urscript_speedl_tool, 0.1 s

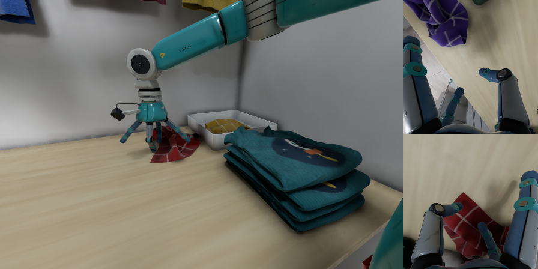R -138 190 394, 0 100 -1, -3 1 100, 44, tips 0 -29 123, 96 0 108, 0 28 123, -96 0 108. L -460 63 -14, 0 100 0, -65 0 76, 43, tips 0 29 123, 96 0 108, 0 -28 124, -95 0 110. Base. Head -40 22. Camera 1034, 0 37 93, 100 0 0

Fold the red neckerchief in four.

speedl(in_tool([-0.002, 0.004, 0.075, -0.03, -0.01, -0.04]), a=5) # right
rq_move(166) # right
set_thumb([0.000, 0.000, 0.000]) # right
set_index([0.000, 0.000, 0.000]) # right
set_middle([0.000, 0.000, 0.000]) # right
set_ring([0.000, 0.000, 0.000]) # right
speedl(in_tool([0.000, 0.000, 0.000, 0.00, 0.00, 0.00]), a=5) # left
rq_move(167) # left
set_thumb([0.000, 0.000, 0.000]) # left
set_index([0.000, 0.000, 0.000]) # left
set_middle([0.000, 0.000, 0.000]) # left
set_ring([0.000, 0.000, 0.000]) # left
set_base([0.000, 0.000, 0.00])
set_head([0.00, 0.00])
